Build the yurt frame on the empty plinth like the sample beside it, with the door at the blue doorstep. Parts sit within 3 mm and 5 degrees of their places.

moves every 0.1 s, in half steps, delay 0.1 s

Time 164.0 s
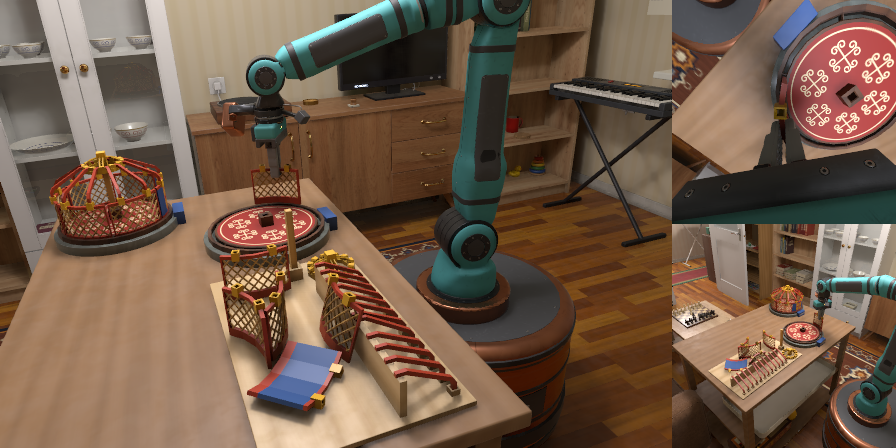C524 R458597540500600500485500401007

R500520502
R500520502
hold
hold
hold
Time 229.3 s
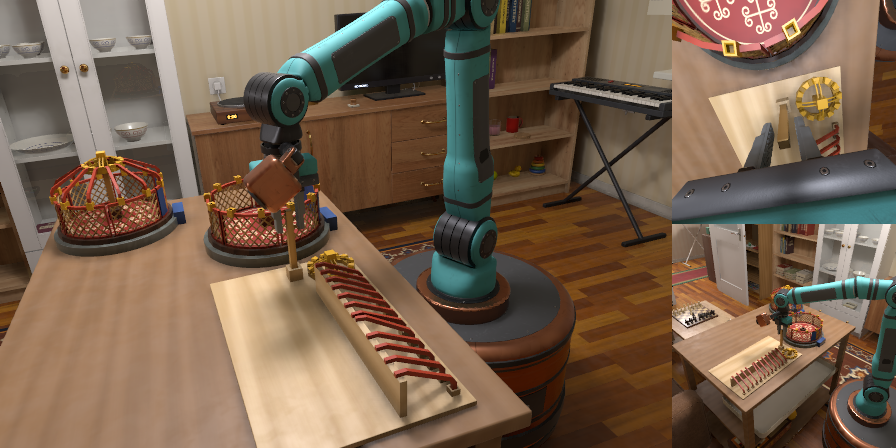C524 R473596459500600501593499535030

R500500502498500500470
hold
hold
hold
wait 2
R500488504
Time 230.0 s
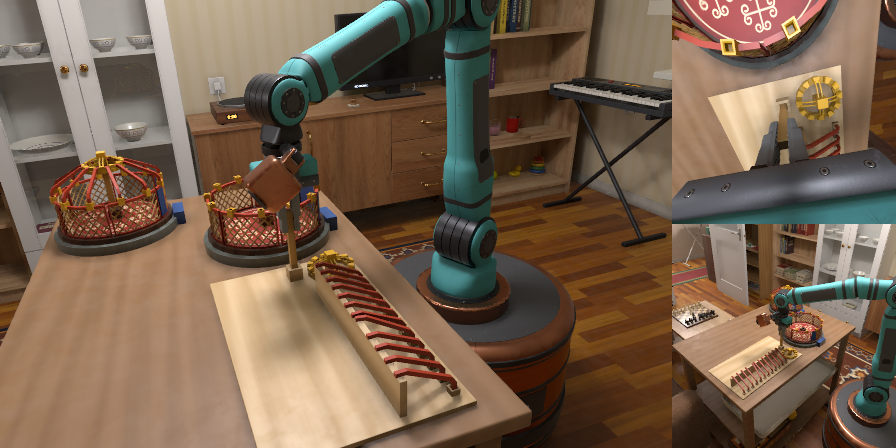C524 R473596459500600500594500535011

R500470504
R498428504
R496392506
R490368523
R483370547
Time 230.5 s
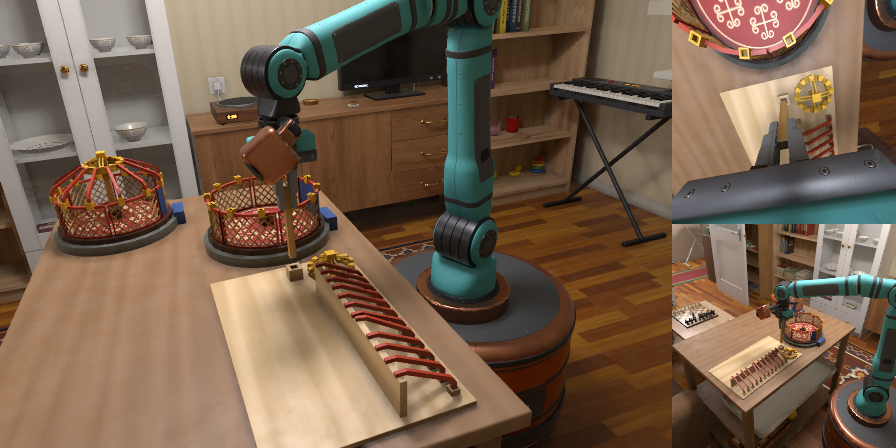C524 R473579460500600500593500536011

R468402586
R455442619
R446476643502498500500
R441494650
R441508652
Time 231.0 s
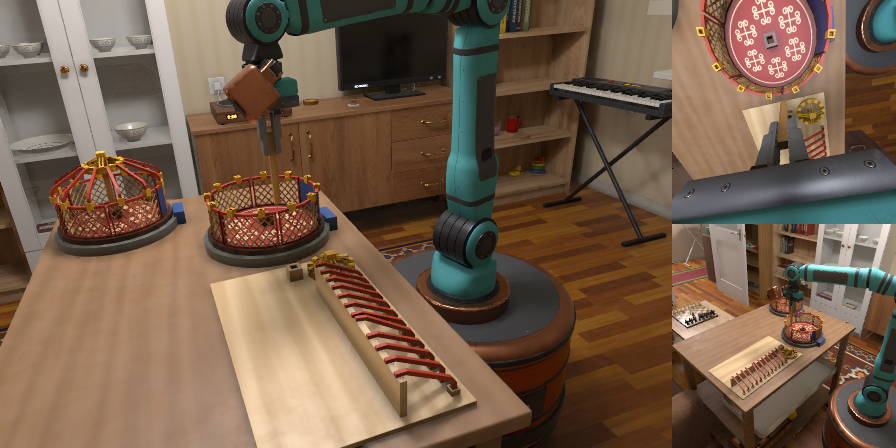C524 R463565485500600499593500536011

R443522648502498500500
R453552623
R465580592
R480584553
R490568525
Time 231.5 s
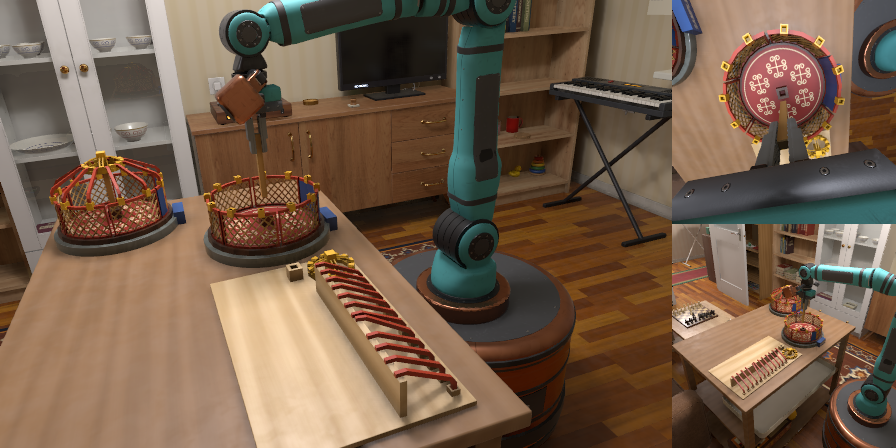C524 R454576509501600500593500537011

R497538508
hold
hold
hold
R500510502
R500520502
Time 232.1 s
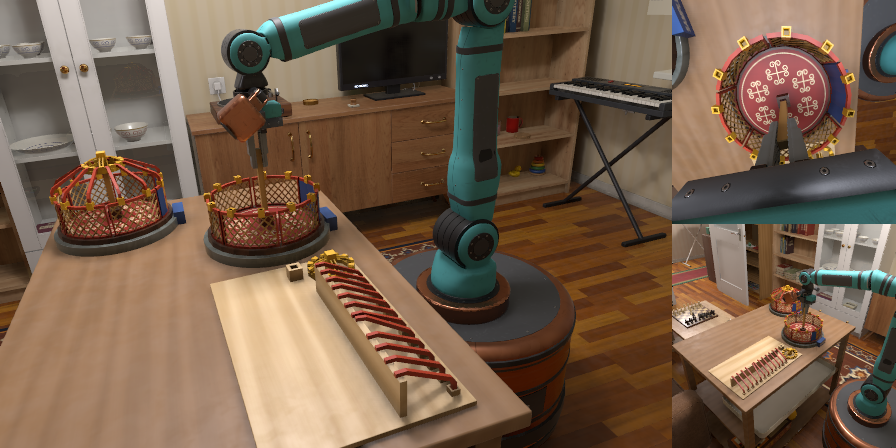C524 R454581510500600500593500537011

R498526502
R498526502
R500526504
R500528504
R500526504
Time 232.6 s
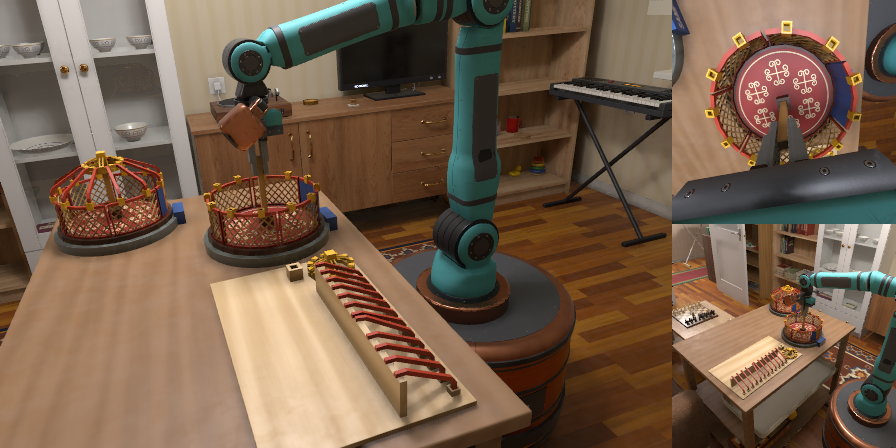C524 R454586510500600500593500537011

R500524502
R500518502
hold
hold
R498502504500500500519
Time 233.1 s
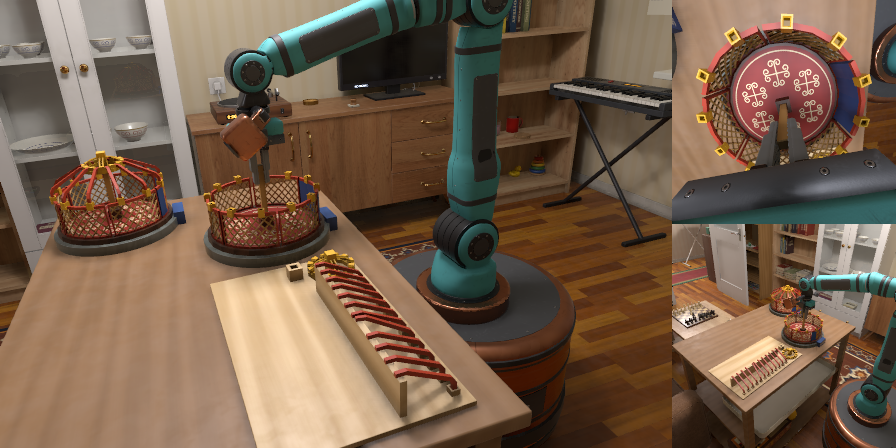C524 R454590510500600500593500537011

hold
hold
R500502502
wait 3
R500486504
R500466504
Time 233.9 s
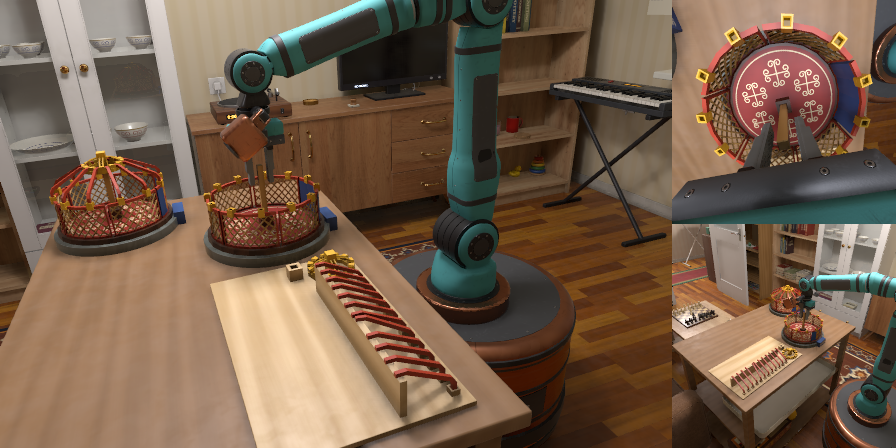C524 R454590510500600501593500537030

R498434502
R500416500500500500506
R507426490
R522454477
R546480445
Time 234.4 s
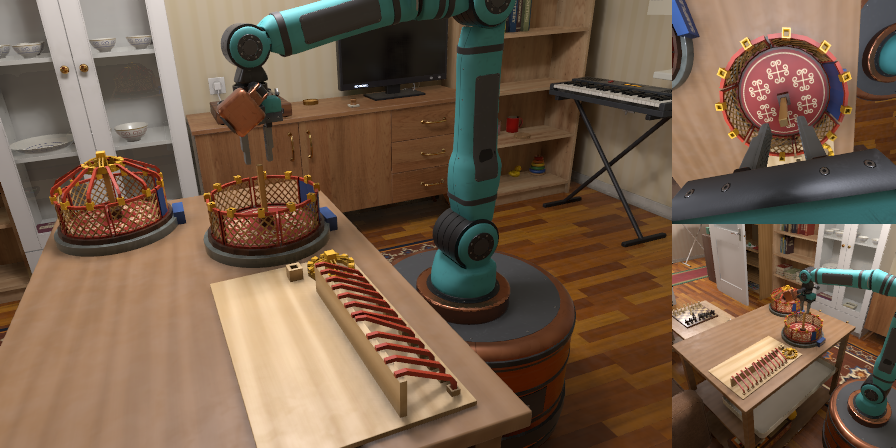C524 R455576509500600501593500537036

R570494415
R588504392
R596512385498502500500
R594536386
R590562392
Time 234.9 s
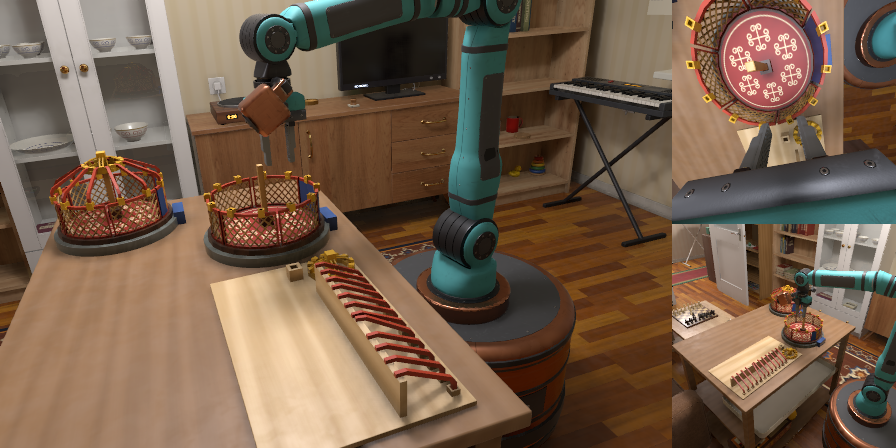C524 R472575488499600501593500537036

R579592401498502498500
R570610415
R557624432
R546624449
R526600470
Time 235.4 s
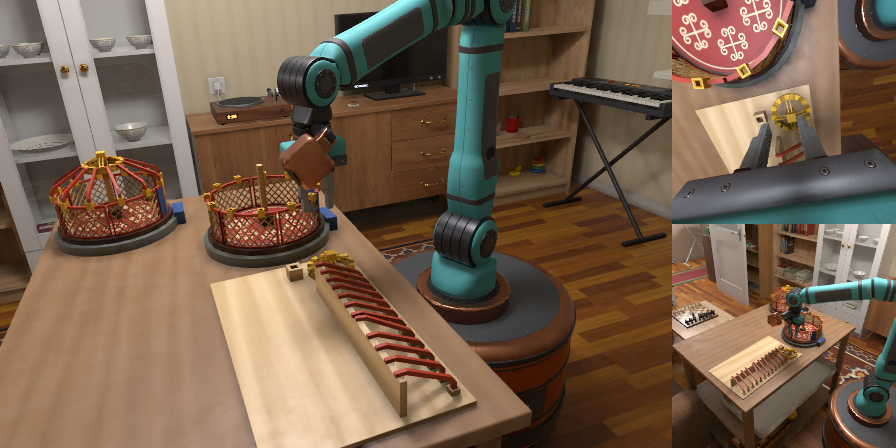C524 R488597468499600501593500536036

R513564487
R502528500
R500512502
hold
hold
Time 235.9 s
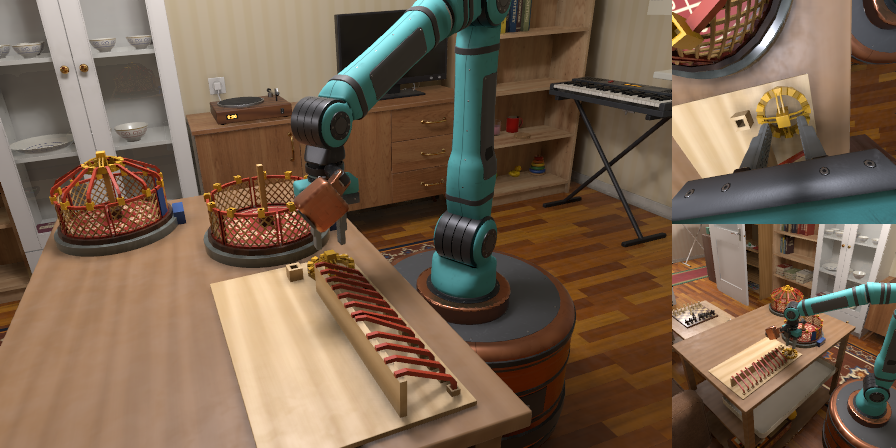C524 R491608465500600500593500536036

hold
R498506502
R498514502
R498522502
R500524502
R500522502
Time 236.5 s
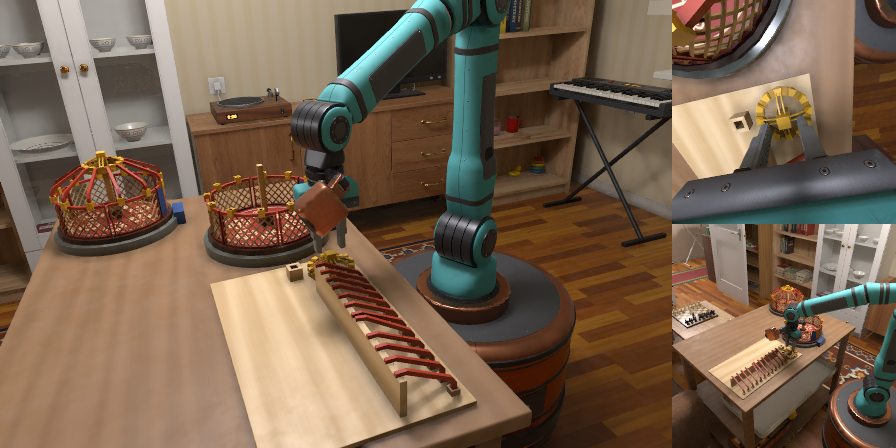C524 R491611465500600500593500536036

R500520502
hold
hold
hold
R498500504498500500464
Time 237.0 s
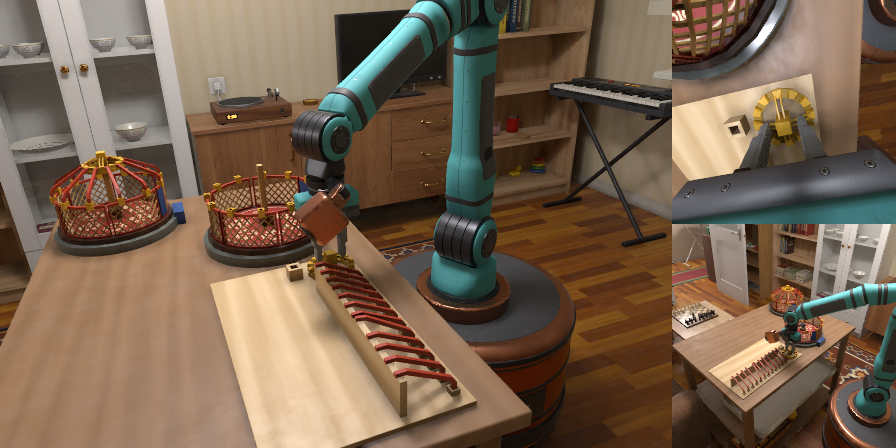C524 R491614465500600500593500536036

hold
hold
R500500502500500500500
hold
hold
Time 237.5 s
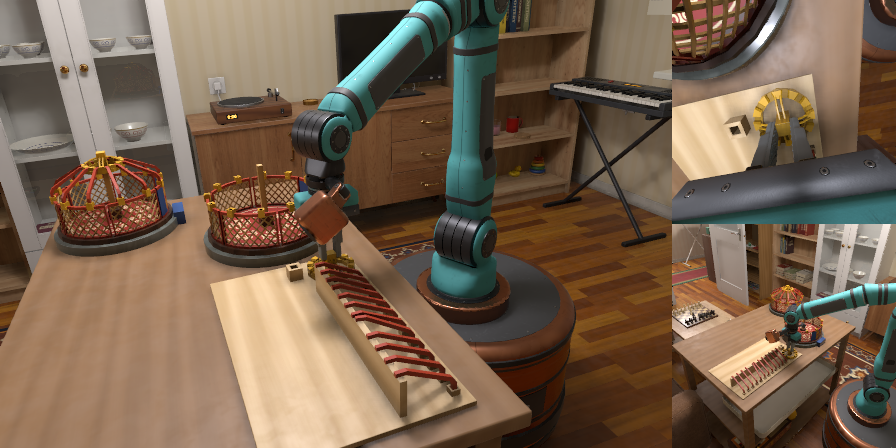C524 R491614465500600500593500536018

hold
hold
R498488502
R498470504
R495426508
R489388517
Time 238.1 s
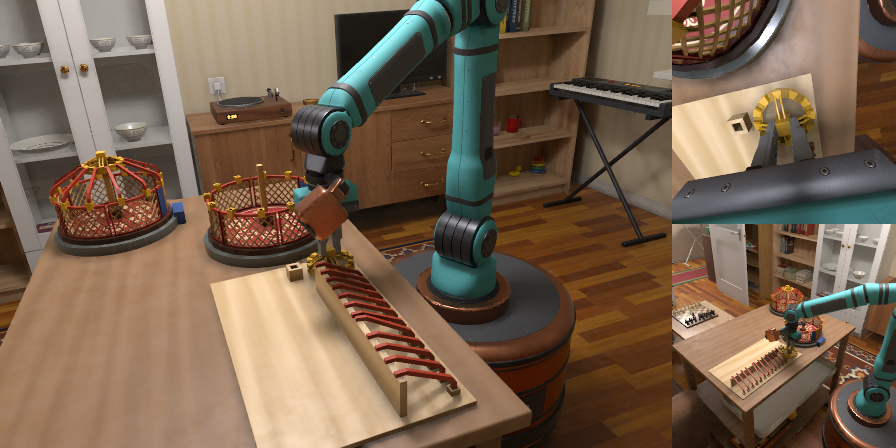C524 R490608465500600500593500536018

R471360536
R454358561
R436366580
R425378595
R416398606502498500500
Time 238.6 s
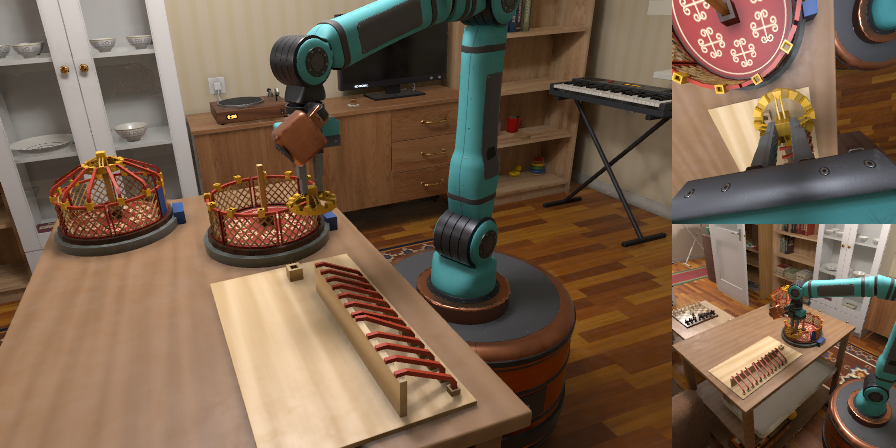C524 R480577478500600499593500536018

R407422618
R399454627
R397480631
R410496614
R432504589
